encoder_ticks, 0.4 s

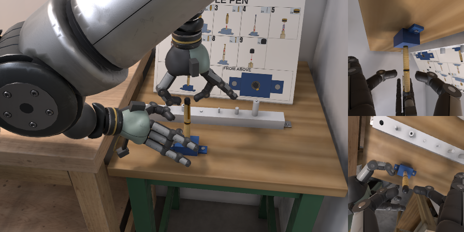R joints 3 123 -12 132 -60 18 -149, 345 -437 964, 1 0 -100, 20 -98 0, 29, tips 0 -24 129, 23 101 131, 0 22 131, -23 102 129. L joints 63 -11 -105 95 1 -41 -23, 334 -412 908, 29 -88 -37, 96 28 9, 35, tips 0 27 129, 23 -101 131, 0 -25 131, -23 -101 131. Torso joints 690. Base. Camera -276 -383 1405, 79 -3 -61, -6 -100 -4
2080,3448,1915,3553,1360,2254,358,29,0,-24,129,23,101,131,0,22,131,-23,102,129,2770,1919,851,3127,2060,1581,1787,35,0,27,129,23,-101,131,0,-25,131,-23,-101,131,690,0,0,2048

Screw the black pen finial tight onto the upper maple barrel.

2078,3448,1917,3552,1360,2255,358,27,0,-22,129,23,103,129,0,20,131,-23,102,129,2770,1919,851,3127,2060,1581,1787,34,0,27,129,23,-104,128,0,-25,131,-23,-104,128,690,0,0,2048
